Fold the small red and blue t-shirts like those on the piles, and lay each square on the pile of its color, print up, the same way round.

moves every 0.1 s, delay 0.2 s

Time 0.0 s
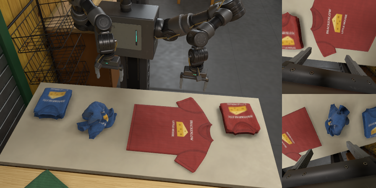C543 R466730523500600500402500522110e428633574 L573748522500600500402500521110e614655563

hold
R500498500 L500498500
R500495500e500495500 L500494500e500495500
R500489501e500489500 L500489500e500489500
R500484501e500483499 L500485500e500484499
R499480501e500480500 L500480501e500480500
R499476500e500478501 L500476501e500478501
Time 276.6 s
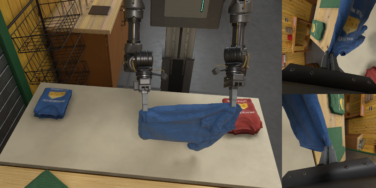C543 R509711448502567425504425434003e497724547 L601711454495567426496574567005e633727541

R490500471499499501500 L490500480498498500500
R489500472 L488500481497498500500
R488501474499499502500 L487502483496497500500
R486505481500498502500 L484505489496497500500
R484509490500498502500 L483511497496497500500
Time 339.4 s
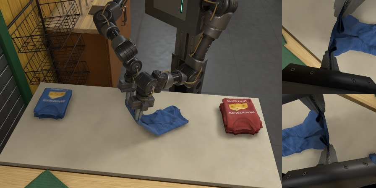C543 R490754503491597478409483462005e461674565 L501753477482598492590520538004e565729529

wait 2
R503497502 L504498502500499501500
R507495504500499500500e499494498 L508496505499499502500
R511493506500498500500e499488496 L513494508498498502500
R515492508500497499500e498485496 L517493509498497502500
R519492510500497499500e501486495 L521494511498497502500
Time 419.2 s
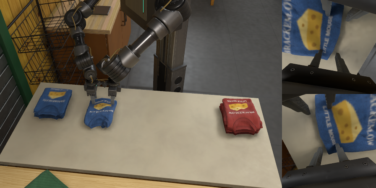C543 R435797551500600493496493400042e415690601 L463797550491599493504508600042e478696502

R500501500495500500500 L500500500495500501500
R500501501497500500500 L500500500497500500500
hold
hold
R500500500500500500500
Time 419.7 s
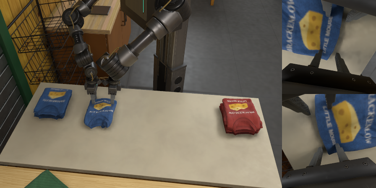C543 R435797551500599486496486401042e412691605 L463797550491599485504515599042e476697507

hold
hold
R500501500 L500501500
L500502500
R500502500
L500502500
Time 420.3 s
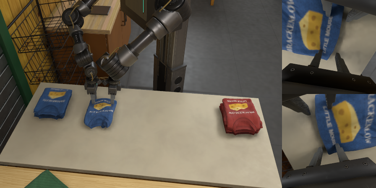C543 R435797551500599485496485401042e412691605 L463797550491599485504515599042e476697507

hold
L500502500
R500502499
hold
L499502499
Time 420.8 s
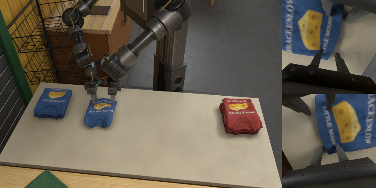C543 R435797551500599485496485401042e412691605 L463798550491599485504515599042e476697507

hold
R500502500
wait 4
R500502499500500500496 L499502498500500500496
R500502498500500500492 L499502497500500500492
R500501497
R500502498501500500496 L500501496500500501489
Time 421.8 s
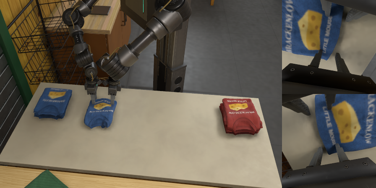C543 R435797550500599485496485401035e412692605 L463798550491599486504515599042e476697507

R500502498 L500501497
R500501498500500500495 L500501498500500500495
L500501498
R499502498501500500496 L500502498500500500496
L500501497
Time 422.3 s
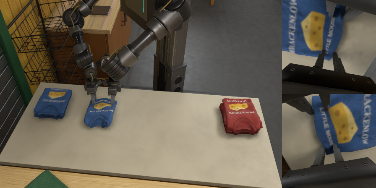C543 R435797549500599485496485401026e412691605 L463797548491598485504515599027e476697506

R500502498500500500496 L500501497501499500496
R500502497
R500502497500500500495 L500502497500500499496
L500501497
R500502498 L500501497500500500500
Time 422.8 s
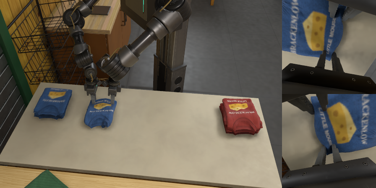C543 R435797548500599485496485401016e413691604 L463797547491598485504515599016e477697505

hold
R499502498
R499502499501500500492 L499502498500500500492
R500502499500500500492 L499502498500500500492
R500503499500500500495 L500502499500500500495
